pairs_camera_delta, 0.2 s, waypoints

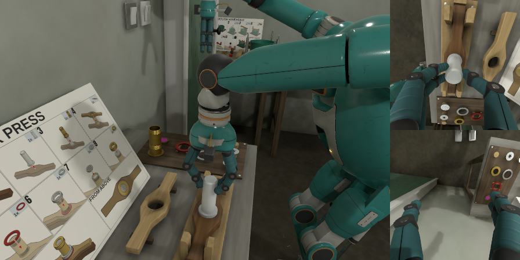R 41 -310 1005, -2 89 45, -5 45 -89, 126, tips 0 -75 146, 12 74 147, -12 74 147. L 31 113 589, -3 89 45, -98 -12 16, 22, tips 0 20 146, 12 -19 147, -12 -20 146. Camera 473, 2 -89 -45

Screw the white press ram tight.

R: position x=+0 y=+0 z=+0 | L: position x=+0 y=-4 z=-2 rotation rx=+0.0 ry=+0.1 rz=+0.1 grip=+1 thumb thumb_x=+0 thumb_y=+0 thumb_z=+0 index index_x=+0 index_y=-1 index_z=+0 middle middle_x=+0 middle_y=-1 middle_z=+0
